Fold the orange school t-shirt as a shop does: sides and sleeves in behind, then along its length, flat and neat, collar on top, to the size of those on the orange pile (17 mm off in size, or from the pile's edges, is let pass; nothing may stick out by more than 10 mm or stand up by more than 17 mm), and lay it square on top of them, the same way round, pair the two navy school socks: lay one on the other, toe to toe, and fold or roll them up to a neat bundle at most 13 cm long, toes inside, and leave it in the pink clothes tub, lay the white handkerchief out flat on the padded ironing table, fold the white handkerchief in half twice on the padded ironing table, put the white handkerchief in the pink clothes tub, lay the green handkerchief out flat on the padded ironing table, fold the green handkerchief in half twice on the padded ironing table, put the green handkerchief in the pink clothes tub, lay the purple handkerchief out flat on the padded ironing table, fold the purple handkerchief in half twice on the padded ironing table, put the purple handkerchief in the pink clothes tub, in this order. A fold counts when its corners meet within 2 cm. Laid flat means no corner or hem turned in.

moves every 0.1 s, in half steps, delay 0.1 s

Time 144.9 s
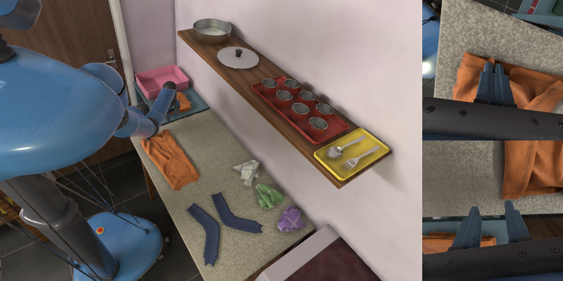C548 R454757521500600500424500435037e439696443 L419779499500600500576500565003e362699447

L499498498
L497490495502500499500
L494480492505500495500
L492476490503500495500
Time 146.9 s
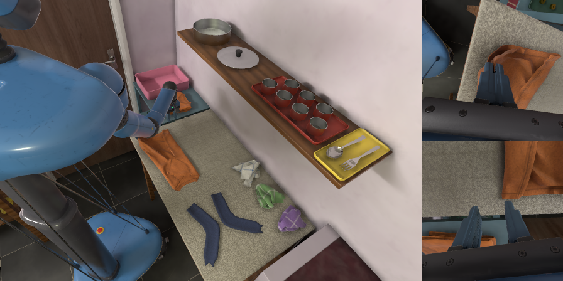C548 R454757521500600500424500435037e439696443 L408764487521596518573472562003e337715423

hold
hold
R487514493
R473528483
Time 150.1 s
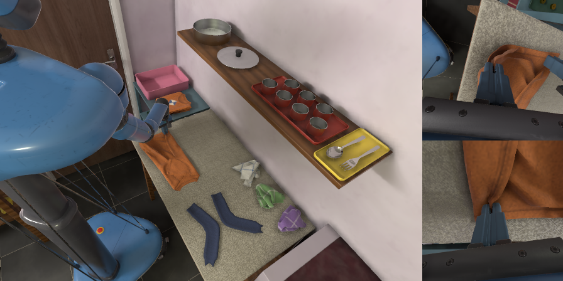C548 R443781515500600500424500435003e434700438 L408764487521596518573473563003e337715423

R502498500
hold
R505490503
R509480506
R511478507
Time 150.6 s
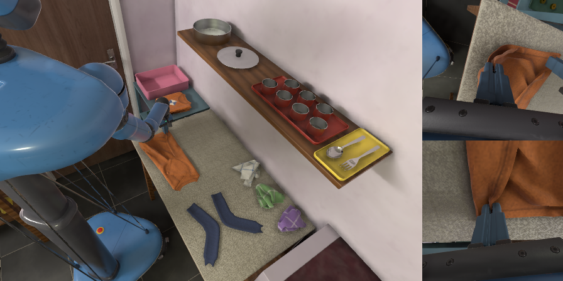C548 R444780515500600500424500435003e434700439 L408764487521596518573473563003e337715423

R511478505
R509476504
R509478504
R505488503
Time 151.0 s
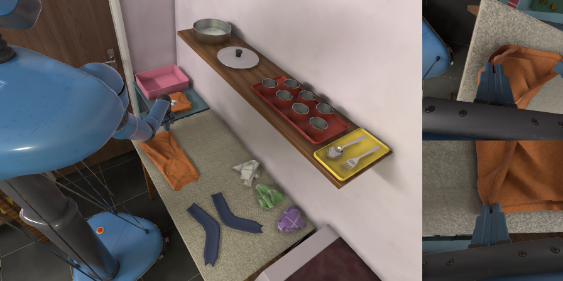C548 R446775517500600500424500435003e435700439 L408764487521596518573473563003e337715423

hold
R500500500
hold
R502498499 L500498498
R508486494 L502490490502500499500
R515474491 L503484480503500497500
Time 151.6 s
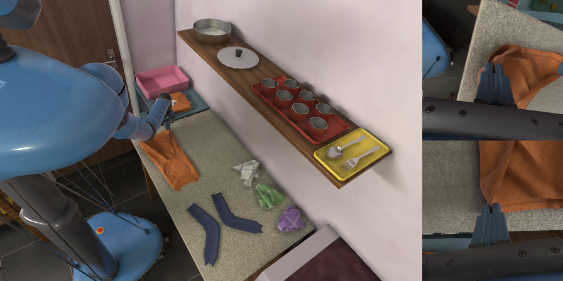C548 R447774517500600500424500435003e435699439 L409764487521596518573473563003e337715423

R517468490 L504480476503500497500
R517466490 L504480476503500497500
R517468490 L504482476503500497500
R517468490 L504482476503500497500
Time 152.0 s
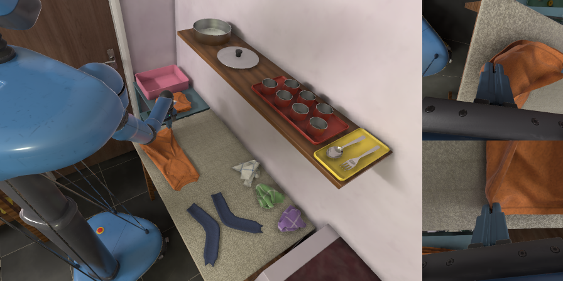C548 R451767515500600500424500435003e436701436 L409760482523595520572469562003e335715420

R517468490 L503482478503500497500
R517468490 L504482476503500497500
R519470490 L504480476503500497500
R519470490 L504480476503500497500
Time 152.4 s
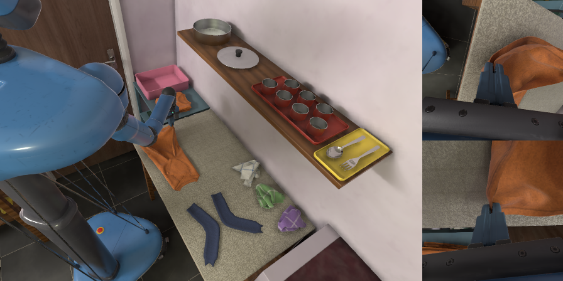C548 R455760513500600500424500435003e438702434 L410756477526594522572466561003e332716417

R517468490 L504482476503500497500
R517468490 L504482476503500497500
R520470486500500498500 L506480475503500497500
R521472483 L507476471501500496500
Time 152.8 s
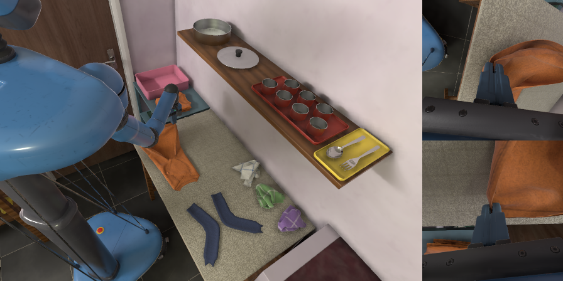C548 R459753511500600500424500435003e439703433 L411751472528593525571463560003e330716415

R521474481501500496500 L508476469501500496500
R523474481503500497500 L510476469503500497500
R524474479 L510476469503500497500
R523474481501500496500 L510476469503500497500
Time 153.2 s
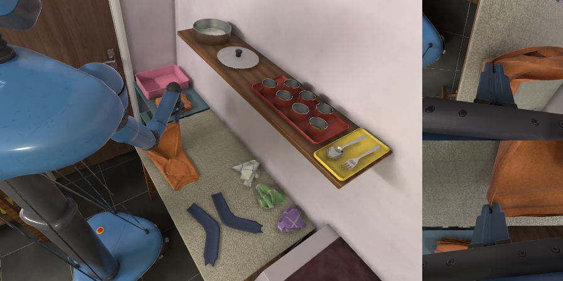C548 R464747507502600502424503435003e440705430 L413746465530592526569460560003e328717413

R521474481501500496500 L510476469503500497500
R521474481503500497500 L509476471503500497500
R521474481 L508478469503500497500
R521476483500500498500 L507478471503500497500
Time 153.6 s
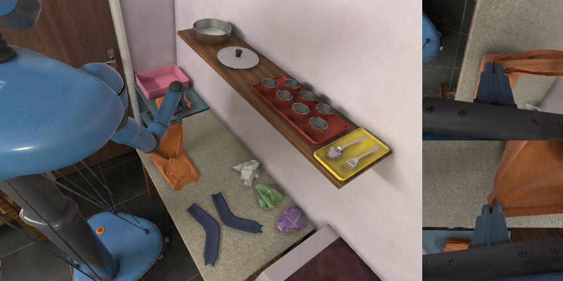C548 R469741502505600504424506435003e441706428 L415741458533590529568456559003e327717412

R513486489500500498500 L506486483
R505496497
L500500500
hold
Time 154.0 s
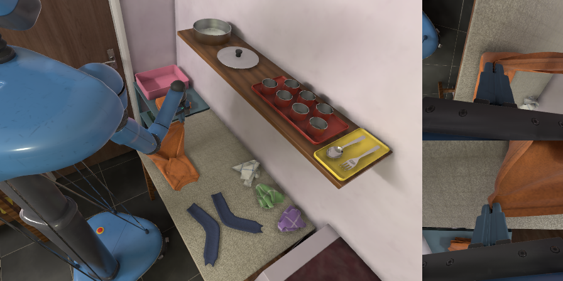C548 R472738500505600504424507435003e442706427 L417738454534589530568455558003e327717412

hold
hold
hold
hold
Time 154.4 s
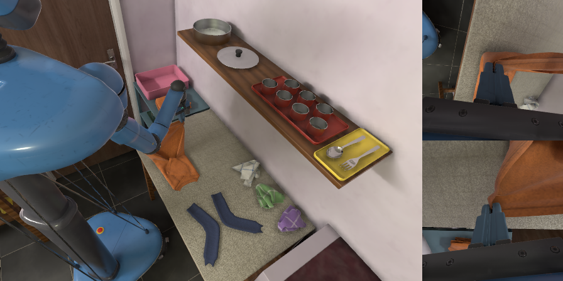C548 R472738500506600504424507435003e442706427 L417738454534589530568455558003e327717412

hold
hold
R490506506 L496506509498500501500
R483514510 L493514519
R481518512 L492518523498500501500
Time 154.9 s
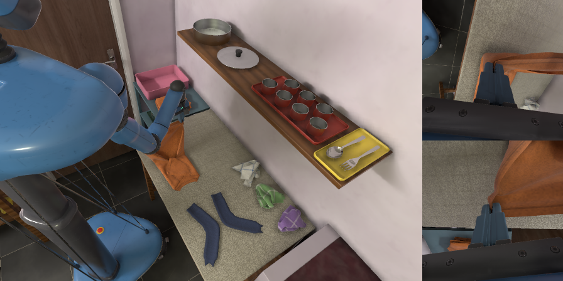C548 R470739501506600504424507435003e442706427 L416739456534590529568456558003e327717412

R481518512500500502500 L492518525497500503500
R481516512 L492516525
R482516514 L492516523499500504500
R483516512500500502500 L493518521497500503500
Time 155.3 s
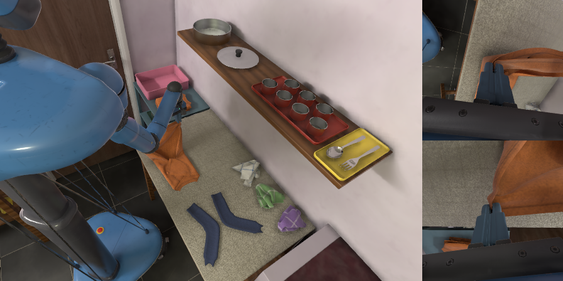C548 R466743503505600503424506435003e440706428 L414743461532591527569458559003e328717413

R481518510 L493516521497500503500
R481518512 L492516523
R481518512 L492518523500500502500
R481516512500500502500 L492516523497500503500
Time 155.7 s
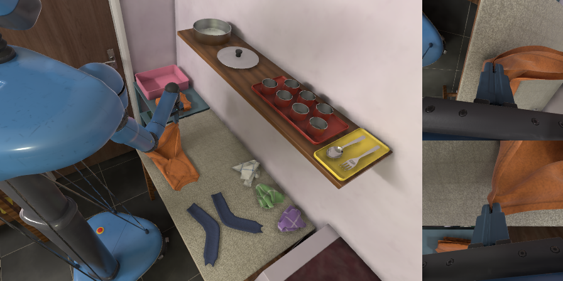C548 R461748506504600503424505435003e439705429 L412748467530592526570461560003e329717414

R481516512 L492516523497500503500
R479518509498498501500 L494518523497500503500
R479518509 L495520521497500503500
R481518510 L495518521497500503500
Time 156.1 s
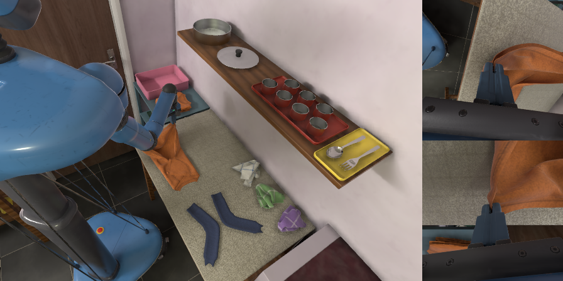C548 R457752508503600501424503435003e438705430 L411751472527593523571464561003e330716415

R480518507500500502500 L494518523497500503500
R480520507 L497518522497500503500
R480520507500500502500 L497520522497500505500
R480518507 L495520521497500505500
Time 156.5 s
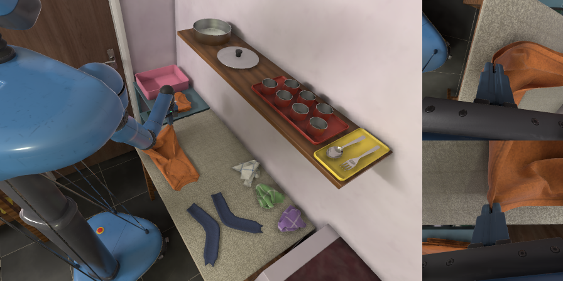C548 R452757510502600501424502435003e436704432 L410756477524595520572468562003e333716418

R479518509500500502500 L495518521497500503500
R479520509 L495518521497500503500
R480520507 L495520521497500505500
R482520506 L497518520497500505500
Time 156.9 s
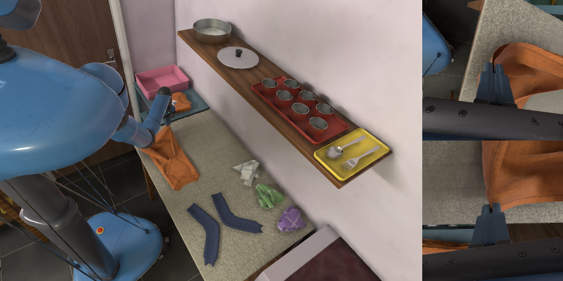C548 R448761512501600500424501435003e435704433 L409760481521596518573472562003e335715420

R484520504500500500500 L498518516497500505500
R487520503 L499520514494500507500
R489520503 L499518514494500507500
R486520505 L498518516494500507500
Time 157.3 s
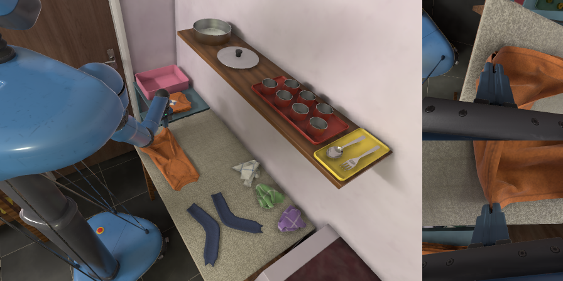C548 R445765513501600500424501435003e434703434 L409765485517598514574478563003e338714424

R486518505 L499518514494500507500
R491510502 L498510508
hold
hold
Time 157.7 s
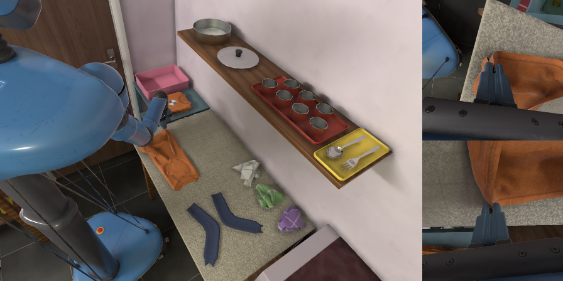C548 R443769514501600500424501435003e433703435 L408768488513598511575483564003e341713428

hold
hold
hold
R491504496503500497500 L498502500508500492500
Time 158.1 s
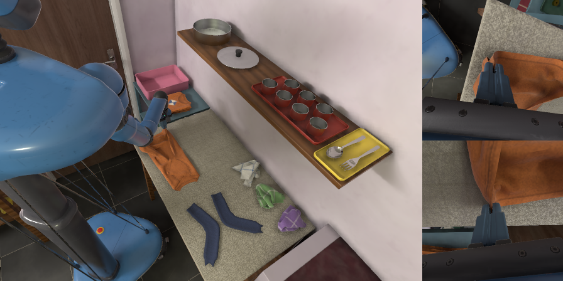C548 R443768514501600500424501435003e433703435 L408768488513598511575482564003e341713427

R480508489506500493500 L496504499515500483500
R475508483506500491500 L495502497518500480500
R475506483509500490500 L493498496518500478500
R477506486509500490500 L493500496518500480500
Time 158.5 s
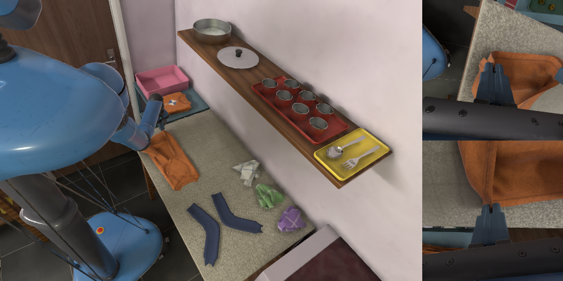C548 R439770512506600505424508435003e430706430 L408768488525594522572467561003e335715422

R478508488506500491500 L494500499517500482500
R482514489506500491500 L498500501512500485500
R484520490508500492500 L500500502509500490500
R482520489508500494500 L500500502508500494500
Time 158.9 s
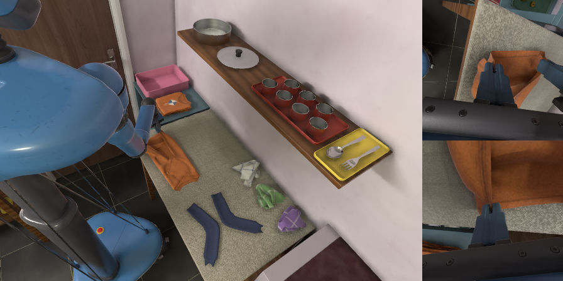C548 R434773509513599510425517436003e427709424 L406768487537587531566451557003e327717415

R483520487506500493500 L498500500506500493500
R482518489506500491500 L498500500506500491500
R486516490506500491510 L500500500506500493500
R491510496505500495504 L500498500
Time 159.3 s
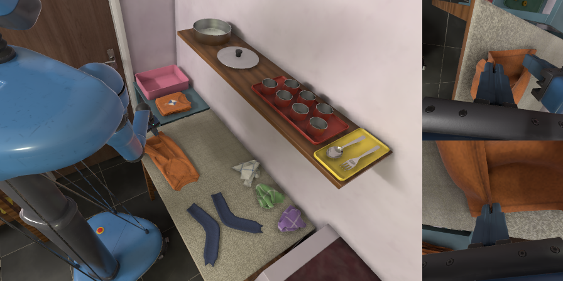C548 R430777506519597515426524437003e425711419 L406769487542584536564445554003e324717412

R497504497502500499507
hold
hold
hold
